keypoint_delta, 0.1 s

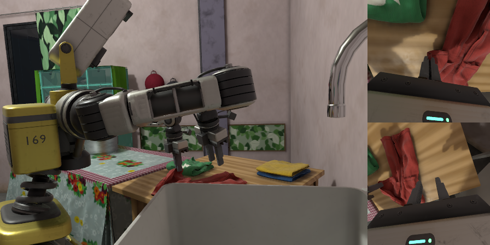R 96 248 973, 17 95 28, 56 14 -82, 33. L -36 333 1194, 8 100 6, 57 0 -82, 2. Base. Camera 400, -1 12 99, 100 5 0

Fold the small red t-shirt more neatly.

R494505513497502497496502497 L489501505503500498508501491 B500500500
